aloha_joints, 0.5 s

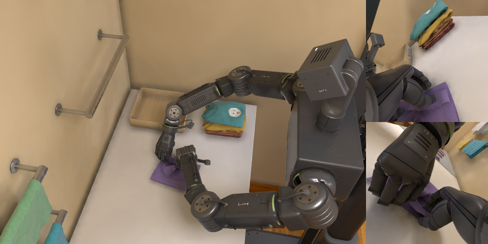R joints 57 37 -80 65 107 -51 -70, 550 -171 821, 0 0 -100, 17 98 0, 20, tips 12 23 104, 18 56 106, 3 55 105, -10 55 102, -23 58 92. L joints 58 2 -92 67 72 -40 -18, 454 -160 818, 0 1 -100, -14 99 1, 20, tips 12 -23 105, 17 -55 105, 3 -56 105, -11 -56 102, -23 -58 91. Torso joints 786. Base. Camera 302 765 2121, 13 -65 -75, -98 -20 0
[1.012, 0.031, -1.604, 1.174, 1.257, -0.702, -0.321, 0.25, 0.012, -0.023, 0.105, 0.017, -0.055, 0.105, 0.003, -0.056, 0.105, -0.011, -0.056, 0.102, -0.023, -0.058, 0.091, 0.996, 0.650, -1.391, 1.136, 1.861, -0.890, -1.219, 0.25, 0.012, 0.023, 0.104, 0.018, 0.056, 0.106, 0.003, 0.055, 0.105, -0.010, 0.055, 0.102, -0.023, 0.058, 0.092, 0.786, 0.000, 0.000, 0.000]

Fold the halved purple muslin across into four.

[1.026, -0.005, -1.597, 1.168, 1.240, -0.720, -0.285, 0.25, 0.012, -0.023, 0.105, 0.017, -0.055, 0.105, 0.003, -0.056, 0.105, -0.010, -0.057, 0.102, -0.023, -0.058, 0.091, 1.006, 0.685, -1.372, 1.148, 1.871, -0.924, -1.233, 0.25, 0.012, 0.023, 0.104, 0.018, 0.056, 0.105, 0.003, 0.056, 0.105, -0.010, 0.056, 0.102, -0.024, 0.057, 0.092, 0.786, 0.000, 0.000, 0.000]
